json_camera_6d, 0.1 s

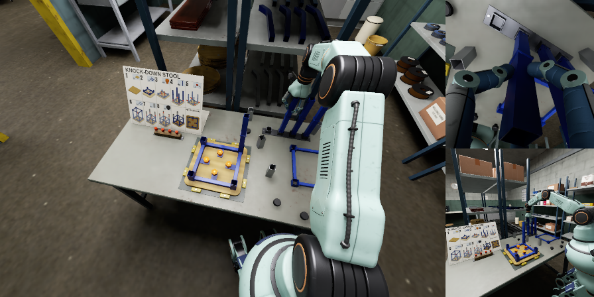R 339 -202 819, -1 55 83, 98 19 -11, 21, tips 0 -16 146, 17 9 147, -18 10 146. Base. Camera 783, 0 -55 -84
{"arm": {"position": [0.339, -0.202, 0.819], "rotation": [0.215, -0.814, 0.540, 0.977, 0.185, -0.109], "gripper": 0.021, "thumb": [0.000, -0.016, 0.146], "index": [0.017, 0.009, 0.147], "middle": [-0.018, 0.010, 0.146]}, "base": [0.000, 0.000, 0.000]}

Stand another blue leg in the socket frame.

{"arm": {"position": [0.339, -0.204, 0.817], "rotation": [0.215, -0.814, 0.540, 0.977, 0.185, -0.109], "gripper": 0.005, "thumb": [0.000, -0.005, 0.140], "index": [0.000, 0.000, 0.137], "middle": [-0.001, 0.001, 0.137]}, "base": [0.000, 0.000, 0.000]}
